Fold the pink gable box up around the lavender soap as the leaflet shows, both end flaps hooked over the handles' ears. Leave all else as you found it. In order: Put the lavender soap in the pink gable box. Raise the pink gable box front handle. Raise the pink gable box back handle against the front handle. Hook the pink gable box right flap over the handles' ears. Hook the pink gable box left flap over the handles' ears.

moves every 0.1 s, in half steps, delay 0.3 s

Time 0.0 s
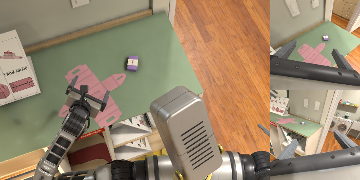C564 R612852398431507572563459565110e623890306 L453830416516550585589531465110e410854332

hold
B502500505
B507500518
B515500536
R497500503 L499502501 B521501551
L497502500 B525502562
B527502566
B527501565
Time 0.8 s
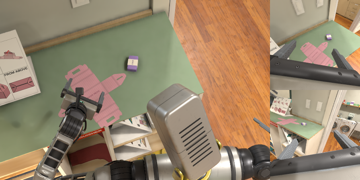C564 R606852407426507567559459570110e623890314 L446829413510550586591531472110e410854328

B523501557
B518501545
B511501529
R501500499 L501498501
R504500498 L503498503
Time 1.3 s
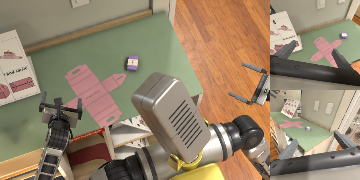C564 R583852434412507548541459581110e621890347 L426830404490550586595531493110e410855312

hold
L500500500
hold
hold
hold
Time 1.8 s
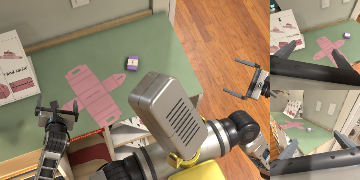C564 R579852437411507545539459583110e620890354 L423830402487550586595531496110e411854309

Le500504506
Le499516518
Le499524530
Le500526535
Le501526537
Le502526538
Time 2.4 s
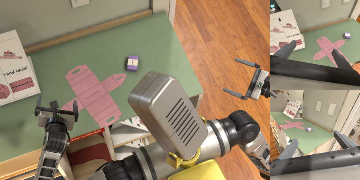C564 R579852437411507545539459583110e619890354 L423830402487550586595531496110e411856310

Le503526541
L510506510499500499463e500516535
L526518528497500497500
L542528546496500496500
L553534558494502495500
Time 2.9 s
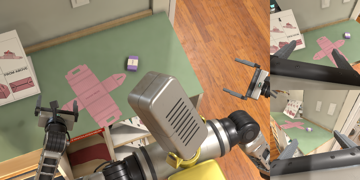C564 R579852437411507545539459583110e619890354 L424830402487550586595531496110e411863320

L558538561494502492500e478452523
L558542561494502492500e486474550
L557542562494502492500e498504578
L560544565494502492500e511528599
L566548568493502490500
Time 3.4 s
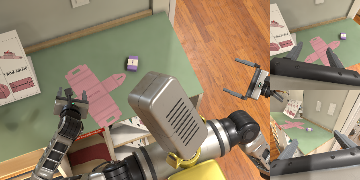C564 R579852437411507545539459583110e619890354 L436838415490555583596526494073e407855325

L568550570493502490500
L568550570494502492500
L567552569494502492500
L567554569493502490500
L564556569491502492500
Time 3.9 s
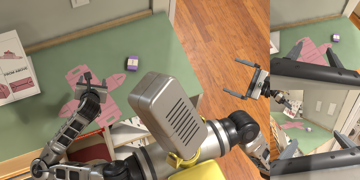C564 R579852437411507545539459583110e620890354 L452851433496561579598517491073e411861350

L564556569491502492500
L564556569493502490500
L563558568493500490500
L561558566494500492500
L561558563494502492500
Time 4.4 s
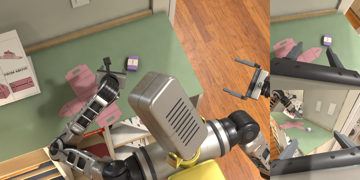C564 R579852437411507545539459583110e620890354 L470866452502566575599509489073e423869369

L551550554494502492500
L538538541496500493500
L520522525498500496500
hold
hold
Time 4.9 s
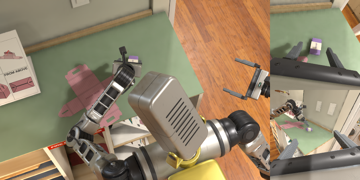C564 R579852437411507545539459583110e620890354 L485880468508571570599502488073e438873380

hold
L499518507
L499536516
L500542517
L500536514
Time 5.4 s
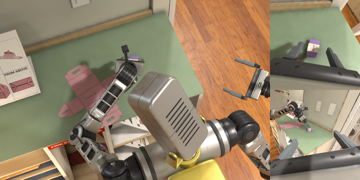C564 R579852437411507545539459583110e620890354 L487882471509571570599500488073e440874382

L500528508
L500522503501500499460
L500514500501500499460
L500510500500500500460
L500504500500500500460
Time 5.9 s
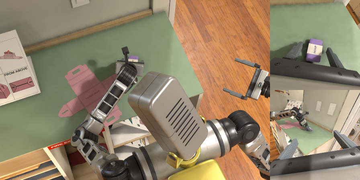C564 R579852437411507545539459583110e620890354 L487891474509571570599500488073e442876381

hold
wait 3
R470506505497494494460 L500488500
R438510507495488490460 L500468500499504501500
R411514510493482487460 L499446499500514500500
R397518510490478485460 L493442490499522499500
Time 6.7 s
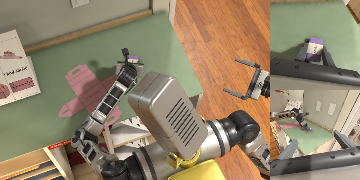C564 R579852437411507545539459583110e620890354 L487893474509570571599500488040e442877380

R389520513490478482464 L475458477500526500500
R389522513490478482500 L458480466500528500500
R389522513491478483500 L445496456500528500500
R390522512491478483500 L444502452500526500500
R398522511491480483500 L445502453500524500500
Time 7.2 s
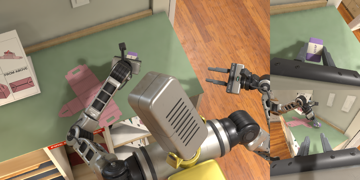C564 R556856439407521529519461590033e629887369 L485882472518571568597500474040e436872380

R408524510491480483500e477468624 L449504458500524500500
R408524512491480483500e435500612 L448504456500524500500
R400526513491480483500e404518607 L445504453499524499500e466492443
R391526513490478482500e387516599 L439502451499526499500e469492446
R391528513490478482500e382508587 L441504449500528500500
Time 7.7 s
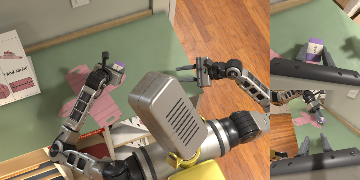C564 R528862442407537507495468595033e632876403 L471881459534571562588500452040e422870366

R393528511490476482500e379498573 L441504449500528500500
R394530510490476482500 L441504449500526500500
R393530511492478482500 L446510455500526500500
R393530511492478482500 L459520464500526500500
R394532513491478483500 L475528477500522500500
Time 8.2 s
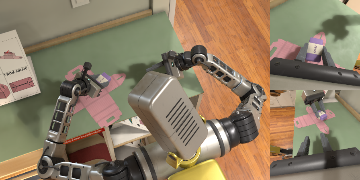C564 R501870445415551485471480594033e603879427 L455882446548570552574500432040e414867351

R396532514491478483500 L488530489500516500500
R410528511493480485500 L496524496
R428522506493484487500
R456514503496490493500 L501502499
hold
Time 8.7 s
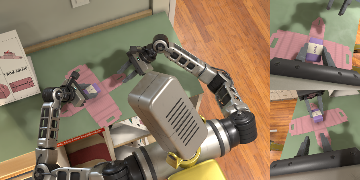C564 R473878448430561464450494586033e571871437 L446888438558570541558500419040e412866345

R496500502 L500500500500502500500
hold
hold
L500502500
L500512500
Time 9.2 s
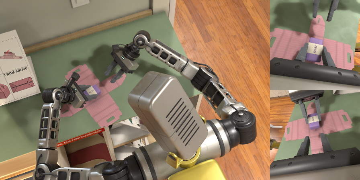C564 R463881449437564456443500582033e557865437 L446889438559570540557500418040e412866345

L500522500500500503500
L500518500
L500506500500500500530
hold
hold
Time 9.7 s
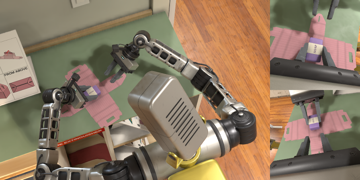C564 R462881449437564456443500582033e557865437 L446892438558571540557500418040e413867345

hold
hold
hold
hold
hold
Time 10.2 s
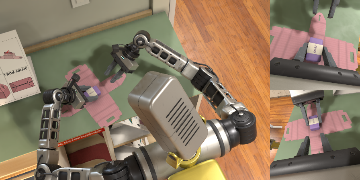C564 R462881449437564456443500582033e557865437 L446892438559571540557500418061e413867345

R488514492 L501474499
R475530482 L505450491501500501540
R465542475 L519450463512500508500
R464544477501500499500 L535468431520500514500
R474540484 L546478414524500515500
R487532490 L546488414526500516500
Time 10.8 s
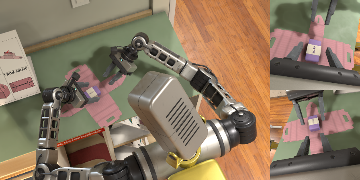C564 R460884448437564456443500582033e556866436 L446887437558571540557500418072e412865345

R496530496 L536510424525500518500
R499526499 L524530437525500518500
R501526501 L508542466519502512500
L494544495511502505500
L483528509
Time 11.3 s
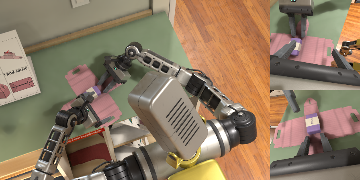C564 R454893444437564456443499582033e551868433 L456883417547569556555526421110e407853319

L483504509
L487478507500500500500
L495460509
L492444517
L485434527
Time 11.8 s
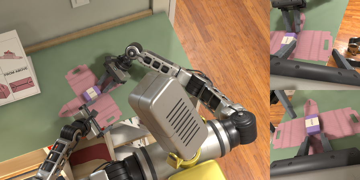C564 R454893444436563456443499582033e551868433 L456890413543565562553537424110e407846312

L474432545496498499500
L465434558493498496500
L455444571490500493500
L447458579487500490500
L443476586484500488500
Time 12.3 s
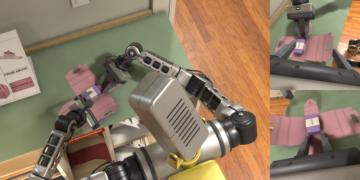C564 R454893443436563456443499582033e551868433 L452876418543566561553536423110e406849317

L440496589481500488500
L440518589480500486500
L440530587478498485500
L444514579480498486500
L450490574481498488500
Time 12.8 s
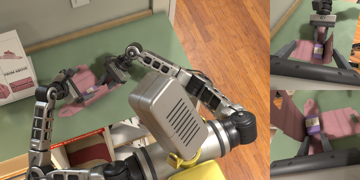C564 R454893444436563456443499582033e551868433 L439866439550569552555521419110e409858345

L470510552484498491500
L496564524489498495500
L510604507494498497500
L516614504
L514586505
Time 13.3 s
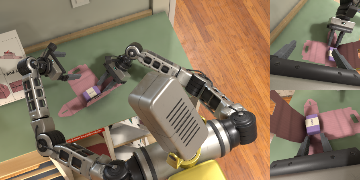C564 R454893444436563456443499582033e551868433 L427869458559570539556499417110e416851371

L506542503
hold
hold
hold
hold
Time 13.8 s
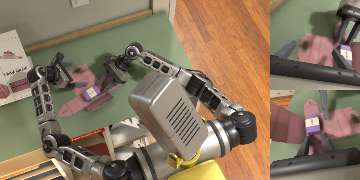C564 R454893444436563456443499582033e551868433 L430890459560571538557496418110e419860370

hold
L497502503
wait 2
L500504503
L504514501
L507524498499502499500
L507520496
